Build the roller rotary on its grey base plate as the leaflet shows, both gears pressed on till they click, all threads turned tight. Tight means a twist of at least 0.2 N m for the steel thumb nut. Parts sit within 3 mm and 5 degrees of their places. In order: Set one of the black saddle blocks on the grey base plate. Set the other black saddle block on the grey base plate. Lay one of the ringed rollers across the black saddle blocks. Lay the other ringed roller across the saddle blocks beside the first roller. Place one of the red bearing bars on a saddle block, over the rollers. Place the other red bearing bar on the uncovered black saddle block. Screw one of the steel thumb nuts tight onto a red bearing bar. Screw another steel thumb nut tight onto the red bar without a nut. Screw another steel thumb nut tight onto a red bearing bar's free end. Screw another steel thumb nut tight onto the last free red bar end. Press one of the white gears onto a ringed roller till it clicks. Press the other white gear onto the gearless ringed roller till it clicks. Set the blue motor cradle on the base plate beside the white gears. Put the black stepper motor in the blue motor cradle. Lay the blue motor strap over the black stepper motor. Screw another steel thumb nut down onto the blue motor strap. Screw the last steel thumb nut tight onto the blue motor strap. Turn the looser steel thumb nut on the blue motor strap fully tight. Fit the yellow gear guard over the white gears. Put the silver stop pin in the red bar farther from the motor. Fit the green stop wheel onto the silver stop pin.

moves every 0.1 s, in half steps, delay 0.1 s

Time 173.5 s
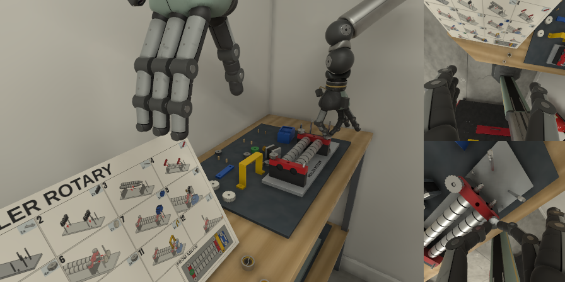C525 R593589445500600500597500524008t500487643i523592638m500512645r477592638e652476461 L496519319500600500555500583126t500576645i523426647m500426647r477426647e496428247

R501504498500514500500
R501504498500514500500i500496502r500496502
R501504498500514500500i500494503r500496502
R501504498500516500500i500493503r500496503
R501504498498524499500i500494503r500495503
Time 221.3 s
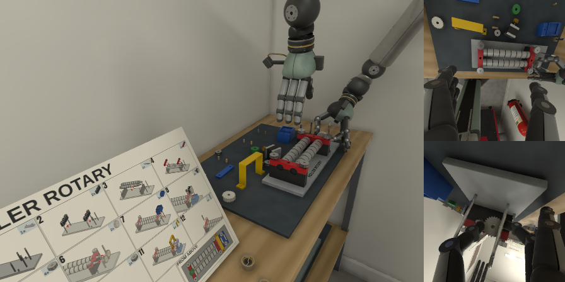C525 R596598460436563455575538446029t500473645i523587641m500520646r477584643e665482456 L555557412511599513560483578126t500576645i523426647m500426647r477426647e515445345

L511608517e508604523
Rt500508498 L508598514503500499500e508610514
L504576505e505592503
L501550498e502566497
L500524496502500501500
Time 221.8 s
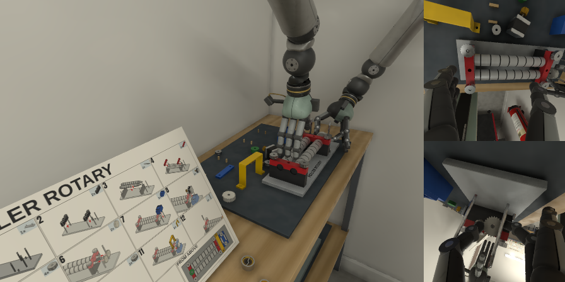C525 R596598460436563455575537445030t500472645i523588640m500520646r477584643e665482456 L558582417512598514560482578126t500576645i523426647m500426647r477426647e517471350

hold
hold
hold
hold
L500498496
R499496497
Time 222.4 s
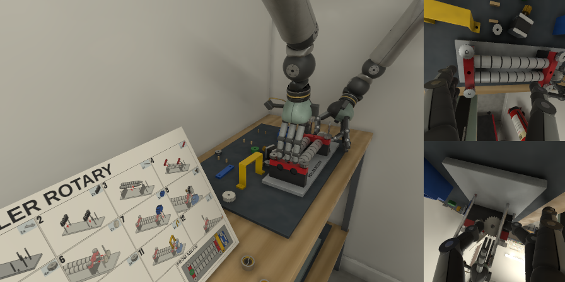C525 R596598459436563455575537445030t500472645i523588640m500520646r477584643e665482456 L558584416511598515560481577126t500576645i523426647m500426647r477426647e517475349

R497496496
hold
hold
hold
R498500492500494500500 L497508501
R494502485499488502500 L495518504501502498500
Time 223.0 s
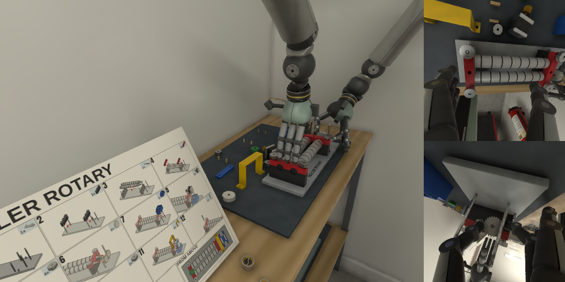C525 R596598459437563455575537446030t500472645i523588640m500520646r477584643e665482456 L558584416511598515560481578126t500576645i523426647m500426647r477426647e517476349

R494500485 L496528503
R497498489 L496532500e509534500
R498498492 L499532497e508544498
R498498492 L502528497e507544495
R496498491t500510497m500486495 L502518497e508534498
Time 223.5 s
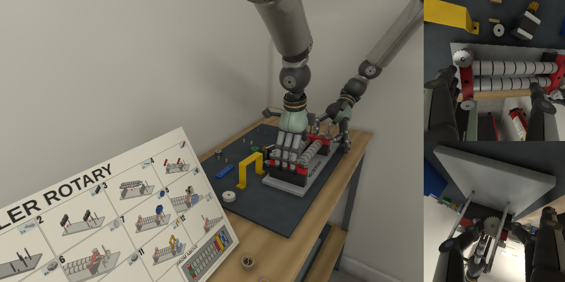C525 R595599457438562452578538449030t500472645i523588640m500520646r477584643e663483456 L557592418513598515561481577126t500576645i523426647m500426647r477426647e518482349

R495496488t500512497m500483494 L503508499e509522500
R493496487t500514496m500481493 L503502499e510512503
R493498487500498500500t500516495m500479491 L502500501
Rt500517494m500476490 L503498499
Rt500518494
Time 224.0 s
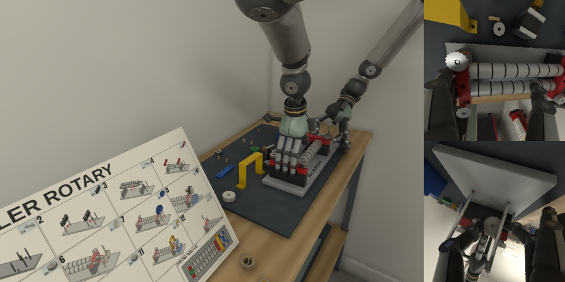C525 R595599457439563452578538450029t500473645i523588640m500519645r477584643e663483457 L558595418512598515561481577126t500576645i523426647m500426647r477426647e519487349

Rm500476490
hold
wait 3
L499496493
hold
hold
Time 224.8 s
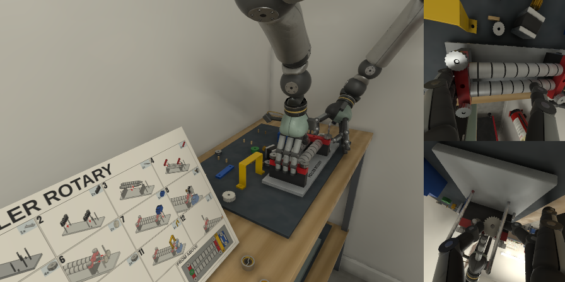C525 R595599457439563452578538450029t500473645i523588640m500519645r477584643e663483457 L558595418512598515561481577126t500576645i523426647m500426647r477426647e519487348

hold
R496498486
R497498485
hold
R496498486
R499498497t500512497m500483494
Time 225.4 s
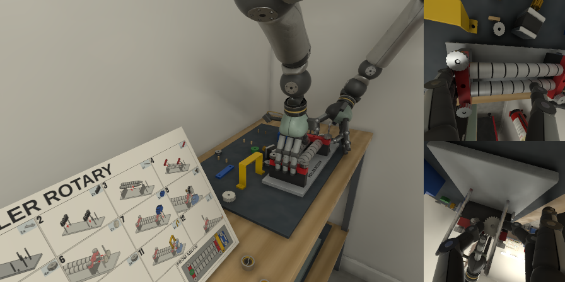C525 R594599456439562451578538450029t500473645i523588640m500520646r477584643e663483456 L558595418512598515561481577126t500576645i523426647m500426647r477426647e519487348

R500496500t500508498m500489497
hold
R503496499
R502498497
hold
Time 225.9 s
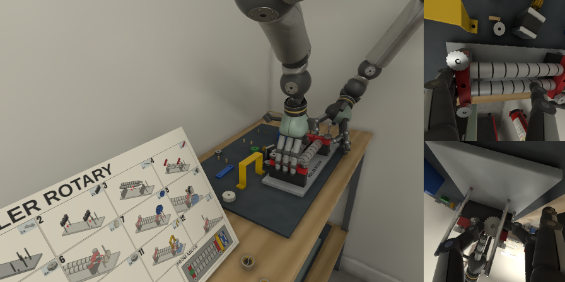C525 R594599456439562451578538450030t500473645i523588640m500521646r477584643e663483456 L558595418512598515561481577126t500576645i523426647m500426646r477426647e519487348

hold
hold
hold
R500498496t500512497i500501499m500482493r500505497
R498498495t500514496m500478491
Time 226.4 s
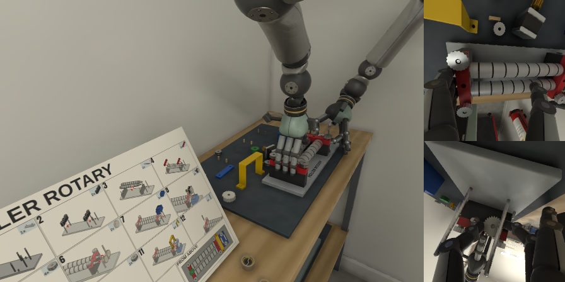C525 R594599455439562452578538450030t500473645i523588640m500520646r477585643e663483456 L558595418512598515561481577126t500576645i523426647m500426647r477426647e519487348

R494498490t500515496 L503498499
R492498486i500502499r500502499 L504498500
R491496483 L504498500
R488496480t500518494m500474488 L504498500e508512502
R483498477t500521493m500470486 L504498500e507518499
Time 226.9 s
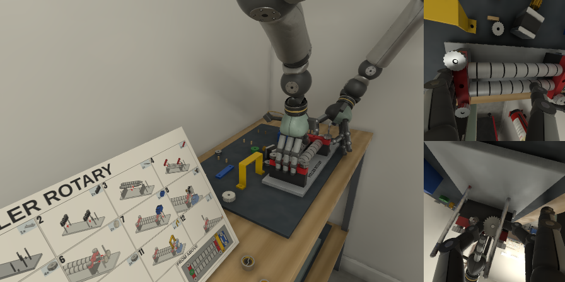C525 R593599454439563452578537449029t500473645i523587641m500520646r477589640e663483456 L558595419512598514561481577126t500576645i523425646m500425646r477425646e520487349

R481496473t500524491m500466483 L505498503i500502501m500502501r500502501e511516501
R481496473t500528488m500461478 Li500503501m500503501r500503501
R480496470t500532486m500457474 L507496504m500504502
Rt500533485m500455472 Li500505502m500505502r500505502
Rt500533484m500453470 L506496501i500506503m500507503r500506503
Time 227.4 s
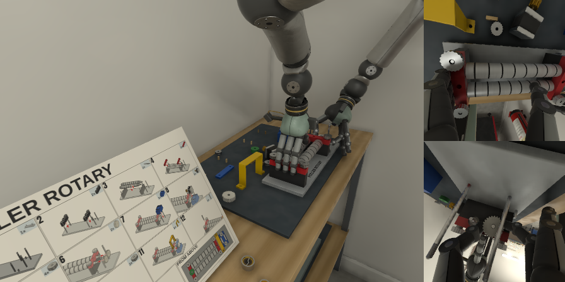C525 R592599453438563454577537449028t500475644i523588641m500520645r477589640e664482456 L559595419512598514561482577126t500576645i523422645m500421645r477422645e520490349

Li500508503m500508503r500508503
Rt500533484 Lm500509503
L504496500i500509504m500509504r500509504
R488496477 L504496497m500509504r500509504
R491496483 L501496494i500509504m500509504
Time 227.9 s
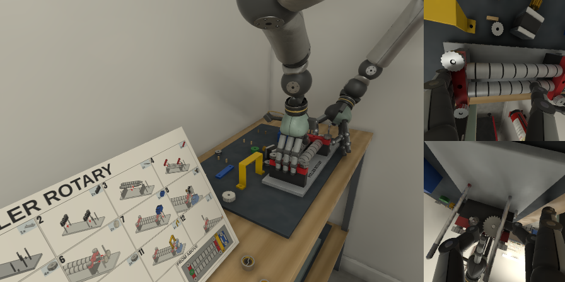C525 R592599453438563453577537449028t500475643i523588641m500520645r477589640e664482456 L558595419512598514561482577126t500576645i523424646m500424646r477424646e520490348

R495496488 L499496493m500509503
R499496493t500526489m500462479 L499498493r500507502
R499498493t500509497m500485495 L500498496
Rt500499500i500501500m500499500 Li500503501r500503501
Rm500499500 Li500501500m500502501r500501500
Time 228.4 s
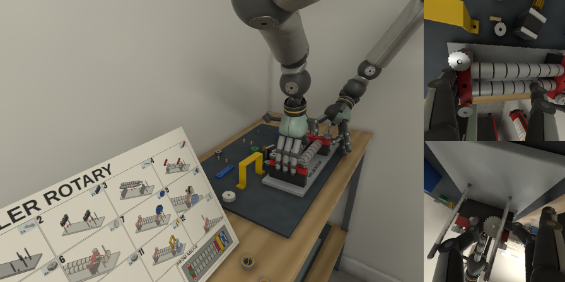C525 R592599454439563452578538450029t500474644i523588641m500521646r477589640e663483456 L557595418512598514561481577126t500576645i523430649m500430648r477431648e519490347

Rm500500499 Li500500499m500501501r500499500
Rt500499500m500500499 Li500499499m500501500r500499500
Rt500498500i500499501m500502500 Li500499499m500501500r500498500
Rt500497500i500500501m500502500 Li500498500m500500499r500499500
R500496496i500499501m500502500 Li500498499r500499499
R506496506t500497500m500501500 L502498497m500499500r500499499
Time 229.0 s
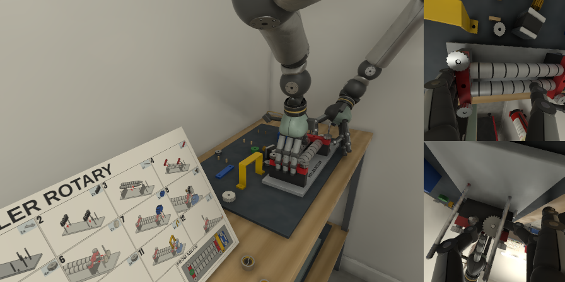C525 R593599453439562452578538450034t500472643i523589640m500523646r477589640e663483456 L557595418512598515561481577126t500576645i523428647m500428647r477428648e519490347

R514496517 Li500499500
R518496521i500504497m500502500r500504497
R515494522t500499501 Li500499500m500499500r500499500
R511496513i500506496m500503501r500505496
Ri500505497r500507494
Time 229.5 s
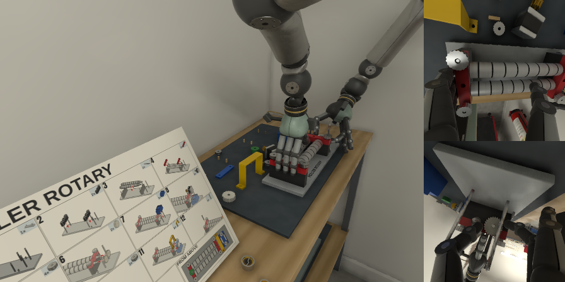C525 R596598458439562452578538450039t500469644i523588640m500526646r477591639e663483456 L558595418512598515561481577126t500576645i523426647m500427647r477427647e519490347

Rt500501501i500510492r500508494
Ri500511490m500499500r500509493
Rt500504501i500510492m500495500
Rt500507500m500491500
Rt500510500m500489500
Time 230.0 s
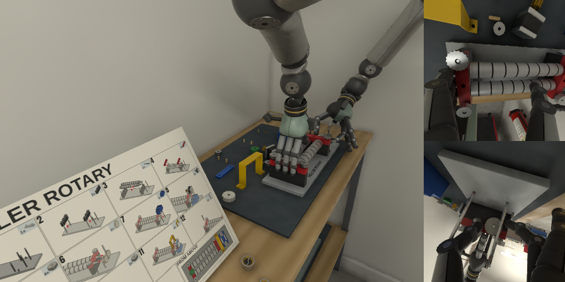C525 R596598458439562451578538450038t500470645i523600631m500526647r477602630e664483456 L558595418512598515561481577126t500576645i523426647m500426647r477426647e519490347

Rt500511500m500488500
Rt500512500m500495500
Rt500507500m500495500
Rt500505500m500496500
Rt500503499m500494498
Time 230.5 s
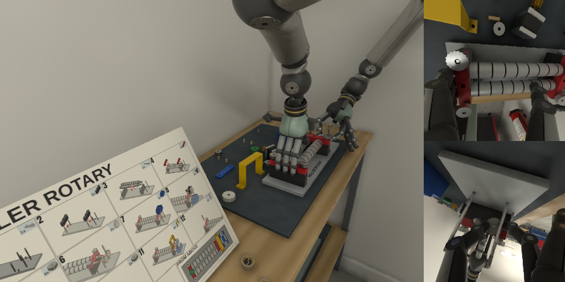C525 R596598458439562451578538450013t500484645i523603629m500514647r477602630e664483456 L558595418512598515561481577126t500576645i523426647m500426647r477426647e519490347

Rt500514494i500497502m500479490r500498502
R499498497t500502500i500499500m500499500r500500499
R495498493t500507497i500498502m500490496r500499501
R492498486t500498502i500502498m500507503r500501499
R489498483r500503497 L501498498
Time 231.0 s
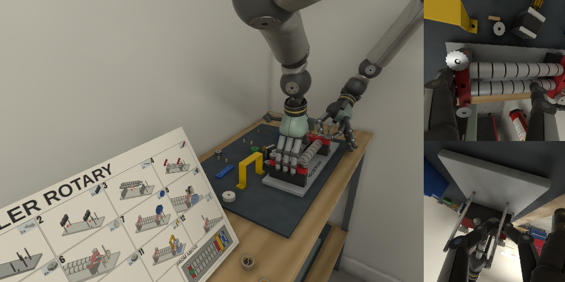C525 R596599458439562451578538450000t500489644i523601630m500505644r477600631e663483456 L558595418512598515561481577126t500576645i523426647m500426647r477426647e519490347

R487496479 L503498499
R482496471t500497502 L504498500
R478498465i500502498r500504497 L506498501
R477498460t500496502 L506496501
R472498455t500495503i500502498r500502498 L505496503i500503501m500503501r500503501
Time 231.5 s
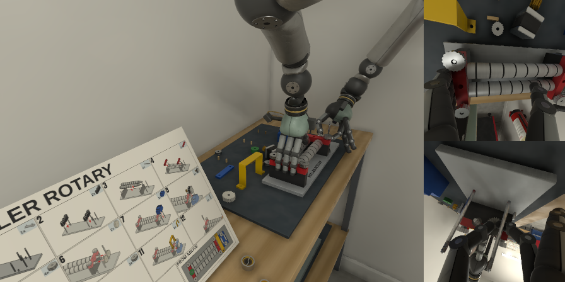C525 R594599457438563454577538449002t500491643i523598633m500510646r477600631e665482456 L558595419512598514561482577126t500576645i523424646m500423646r477423646e520490348

R473498453t500493504 L506496501i500505502m500505502r500505502
Rt500494504i500505496m500498500 L504494500503500499500m500507502r500506502
Rt500500501i500504497m500490496r500497503 L504494500i500507503m500508503r500508503
Rt500506498i500500499m500483492r500494505 Li500508503m500508503r500508503
R475498454t500508497i500495504m500481490r500494505 L505494498i500509503m500509503r500508503
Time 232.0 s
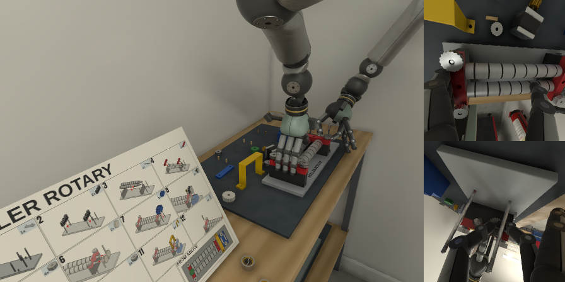C525 R594599457438564455577538448000t500492642i523599632m500509646r477602629e665482456 L558595419512598514561482577126t500576645i523422645m500422645r477422645e520490348

R484498463t500506499i500494505m500485493r500494505 L501494494i500509504m500509504r500509504
R492498473t500504499i500495504m500487494r500495504 L497494489m500509504
R499498481t500501501i500498501m500492497r500498501 L497494489i500507503r500508503
R504498489t500495503i500505496m500501500r500504497 L498496492m500506502
R507498492t500492504i500509493m500508502r500508493 L499498493r500503501
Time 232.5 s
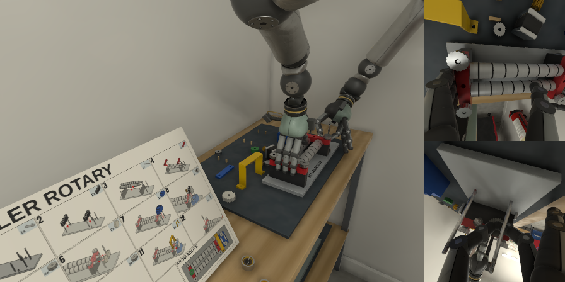C525 R594598457438563453577538449000t500493641i523593637m500506645r477594636e664482456 L557595418512598515561481577126t500576645i523429648m500429648r477429648e518490347

R505494496t500492503i500508493r500508494 L498496495i500499500m500502501r500501500
R502484497t500492503 L498484495i500496498m500499500r500496499
R499468497t500492502i500502498r500503497 L499466497i500495498r500495498
R497444496t500493502i500504496 L499440497m500496498r500495498
R497424496t500495501i500504496 L500416496m500496498
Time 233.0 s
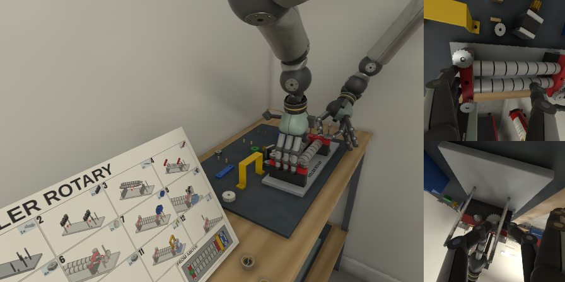C525 R595596457439563452578537450010t500486645i523599633m500513646r477602630e666481456 L557591417512598515561481577126t500576645i523428647m500430648r477429648e517488346

R502416497t500501500 L498400487
R502416497 L494390483497500501500m500498499
R497436494502500501500 L489386478
R490460492504500500500 L488384477496498503500
R493482492i500504496 L487386474496498503500e488412489
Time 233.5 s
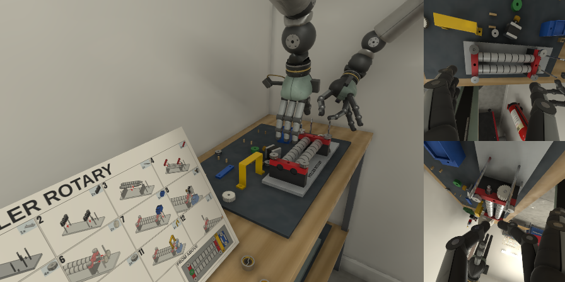C525 R595575456438563453578538450012t500483645i523599633m500513646r477603629e679471450 L555562414511598514561482577126t500576645i523426647m500426646r477426646e509469343

L484386471496498503500e493394484
R499498497 L480390462495498502500e493394476
Ri500504496 L476398452495500502500e493394464
L467408440496500503500e484410450
L456418427496498503500e478422437
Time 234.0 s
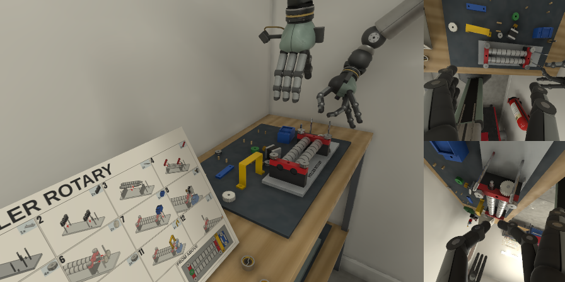C525 R594574456438563453578539450012t500484645i523598633m500513646r477603629e679471450 L549533405508599511560486579126t500576645i523426647m500426646r477426646e505441333

L449436414495498502500e473434425
Ri500504496 L446452408495498502500e470450422
L442472403494498503500
L440484402494498503500
Ri500506494 L441494401494498503500e476472411
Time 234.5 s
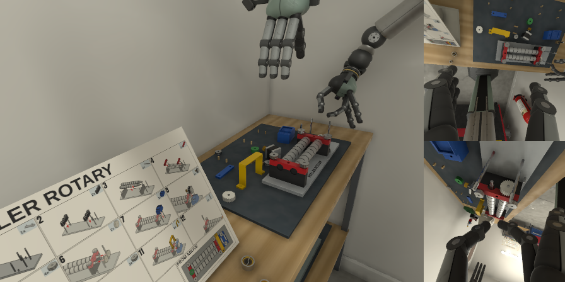C525 R594574456439563453578539450012t500484645i523598633m500513646r477603629e679471450 L535520381505600507558491581126t500576645i523426647m500426646r477426646e495430310

L441496401e484470406
L440498398496498503500
Ri500504496 L439500400495498504500
L437500399495498504500
L439498400496498503500e504486399
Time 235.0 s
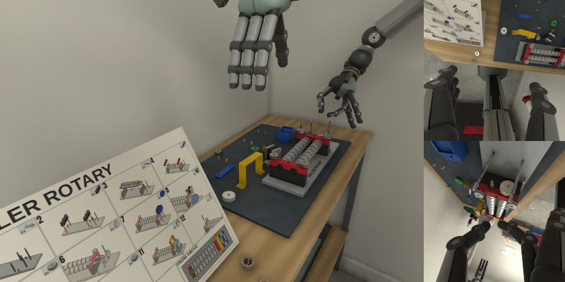C525 R594574456438563453578539450012t500484645i523599632m500513646r477603629e679471450 L520519358503600504557495582126t500576645i523426647m500426646r477426646e490426288

L439498400495498502500e511484398
L443498402496498503500e510502405
Ri500504496 L443500404496498503500
L445500410496500503500e514512416
L458500431496500503500e520498440
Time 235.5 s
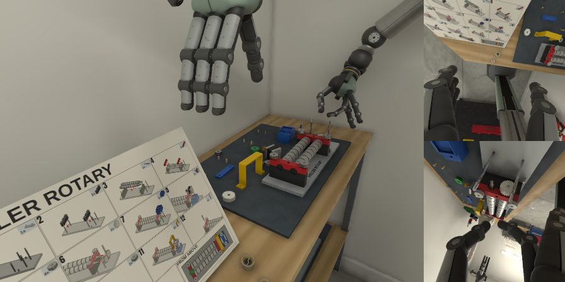C525 R594574456438563453578539450012t500484645i523598633m500513646r477603629e679471450 L502519329501600501556499583126t500576645i523426647m500426646r477426646e493428255

L472498455e515498465
Ri500504496 L488498477e506500485
hold
hold
hold
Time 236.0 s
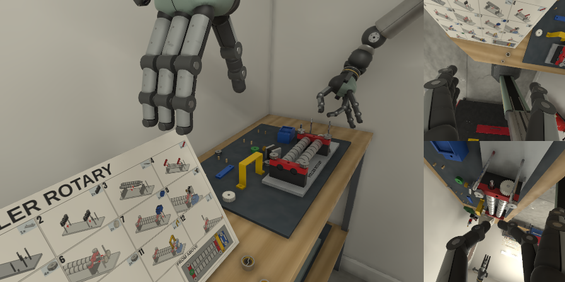C525 R594574456438563453578539450012t500484645i523598633m500513646r477603629e679471450 L497519321500600500556500583126t500576645i523426647m500426646r477426646e495427250

Ri500506494
L500498496
Ri500504496
R500498496i500504496
hold
R502498497i500504496
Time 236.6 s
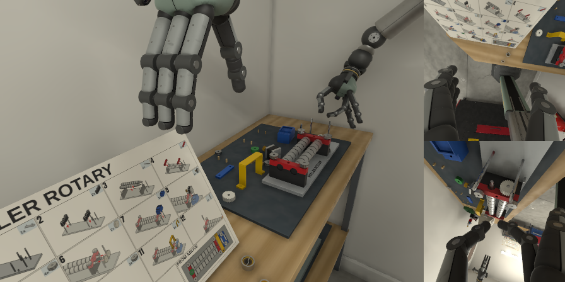C525 R594574456439563453578539450012t500484645i523598633m500513646r477603629e679471450 L497519321500600499556500583126t500576645i523426647m500426646r477426646e495427250

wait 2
Rt500498501i500503498m500504501
Rt500483505i500496503m500518505
Rt500465505i500486509m500539505
Rt500450501i500478513m500548501
Rt500454496i500480511m500544496
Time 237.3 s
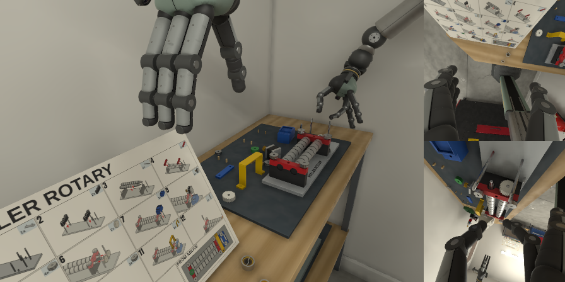C525 R594574456439563453578539450056t500464650i523591638m500538652r477603629e679471450 L497519321500600499556500583126t500576645i523426647m500426646r477426646e495427250

Rt500468494i500487506m500528494
hold
Rt500492497
hold
R495494493502500501500t500501499i500497500m500497500
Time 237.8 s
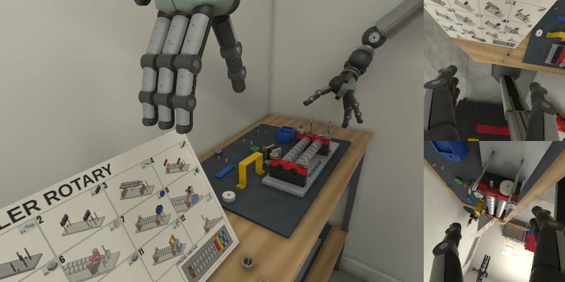C525 R594574456439563453578539450126t500427646i523574647m500574647r477603629e679471450 L497519321500600499556500583126t500576645i523426647m500426646r477426646e495427250

R484490487505498503500t500505499i500493500m500493500
R471486477512498502500t500509500i500490500m500490500
R459482466519498504500t500510500i500490500m500489500
R448480457525496505500t500509500i500490500m500489500
R437480449532494504500t500508500i500489500m500489500
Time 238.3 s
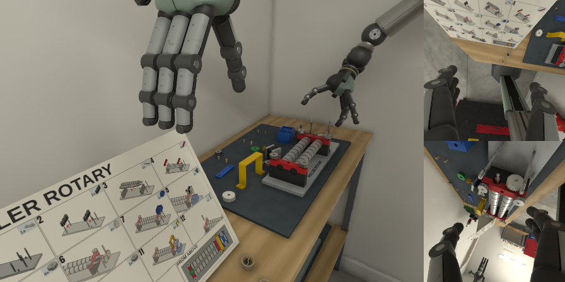C525 R588572452438566457578544455112t500434646i523564647m500564647r477603629e680470449 L497519321500600499556500583126t500576645i523426647m500426646r477426646e495427250

R428484444539494504500t500506500i500489500m500489500
R425488442542492503500t500506500i500489500m500489500
R426494440543490501500t500506500i500489500m500489500
R426496440547490501500t500507499i500489500m500489500
R426496443548490499500t500508499i500489500m500489500e425524536
